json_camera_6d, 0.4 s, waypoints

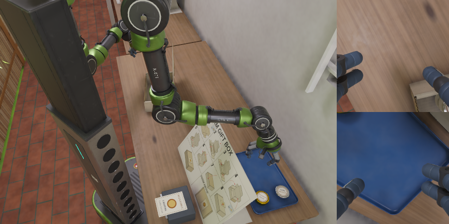R 390 198 1065, -3 65 76, -85 -41 32, 66, tips 0 -42 146, 12 41 147, -12 41 147. L -165 -345 1515, 10 36 93, 95 24 -20, 69, tips 0 44 145, 12 -43 147, -12 -42 147. Base. Camera 1052, -4 -67 -74
{"right": {"position": [0.390, 0.198, 1.065], "rotation": [-0.518, 0.642, -0.565, -0.855, -0.409, 0.319], "gripper": 0.066, "thumb": [0.000, -0.042, 0.146], "index": [0.012, 0.041, 0.147], "middle": [-0.012, 0.041, 0.147]}, "left": {"position": [-0.165, -0.345, 1.515], "rotation": [0.297, -0.901, 0.317, 0.950, 0.244, -0.196], "gripper": 0.069, "thumb": [0.000, 0.044, 0.145], "index": [0.012, -0.043, 0.147], "middle": [-0.012, -0.042, 0.147]}, "base": [0.000, 0.000, 0.000]}

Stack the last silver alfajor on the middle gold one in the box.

{"right": {"position": [0.463, 0.291, 0.981], "rotation": [-0.709, 0.574, -0.409, -0.700, -0.506, 0.504], "gripper": 0.067, "thumb": [0.000, -0.043, 0.146], "index": [0.012, 0.041, 0.147], "middle": [-0.012, 0.041, 0.147]}, "left": {"position": [-0.165, -0.344, 1.514], "rotation": [0.297, -0.901, 0.317, 0.950, 0.244, -0.195], "gripper": 0.070, "thumb": [0.000, 0.044, 0.145], "index": [0.012, -0.044, 0.147], "middle": [-0.012, -0.044, 0.147]}, "base": [0.000, 0.000, 0.000]}
